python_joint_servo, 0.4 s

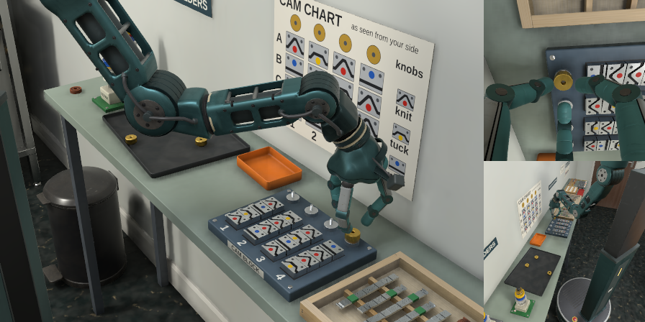R joints 5 24 80 7 -64 168, 581 -38 74, 0 -1 -100, -100 -9 0, 30, tips 0 -23 152, 20 12 151, -20 12 152. Torso joints 761. Base. Camera 462 -976 729, -7 86 -50, 100 7 -1
arm.servo_j([0.096, 0.415, 1.394, 0.123, -1.123, 2.935])
arm.gripper.move(0.030)
arm.move_thumb(0.000, -0.023, 0.152)
arm.move_index(0.020, 0.012, 0.151)
arm.move_middle(-0.020, 0.012, 0.152)
torso.move(0.761)
base.move(0.000, 0.000, 0.000)

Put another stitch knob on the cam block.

arm.servo_j([0.007, 0.364, 1.550, 0.217, -1.345, 2.517])
arm.gripper.move(0.031)
arm.move_thumb(0.000, -0.024, 0.153)
arm.move_index(0.021, 0.013, 0.152)
